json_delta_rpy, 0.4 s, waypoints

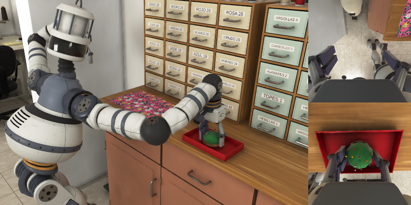R 373 -520 888, 14 -1 -99, -2 -100 0, 70. L 320 300 1030, 0 0 -100, 0 -100 0, 120. Camera -454 -1087 1462, 62 67 -40, 73 -68 0

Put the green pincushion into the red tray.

{"right": {"position": {"x": -0.2, "y": 0.1, "z": -3.1}, "rotation": {"roll": 0.4, "pitch": -0.3, "yaw": -0.5}, "grip": 0.72}, "left": {"position": {"x": -0.1, "y": 0.2, "z": 0.0}}}
